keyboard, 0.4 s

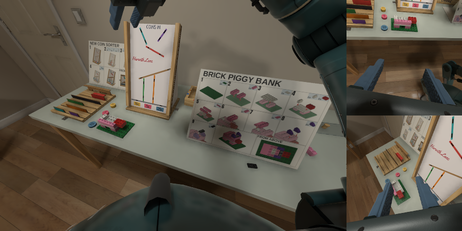R -114 24 354, -58 60 55, 68 0 73, 42. L -487 217 74, 44 64 63, 82 1 -57, 73. Base. Head -5 43. Camera 440, 0 68 73, 100 0 0

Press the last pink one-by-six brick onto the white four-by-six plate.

R> d98 f8 s13 e5
